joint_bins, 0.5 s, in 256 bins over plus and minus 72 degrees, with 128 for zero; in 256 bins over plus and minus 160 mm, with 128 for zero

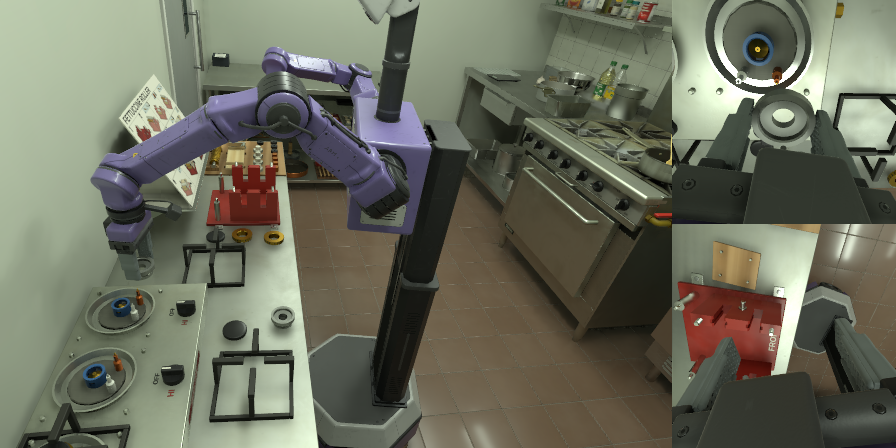R joints 155 84 42 124 60 125 -125, 386 -350 247, 0 0 -100, -87 -50 -1, 94. L joints 138 15 -1 80 7 -68 14, 573 348 175, -1 -1 -100, 0 -100 1, 57. Torso joints 794. Base. Camera 189 1032 771, -3 -83 -55, -100 -2 9

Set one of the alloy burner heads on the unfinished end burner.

128 129 128 128 127 129 127 255 109 130 128 109 132 128 132 127 128 128 128 128
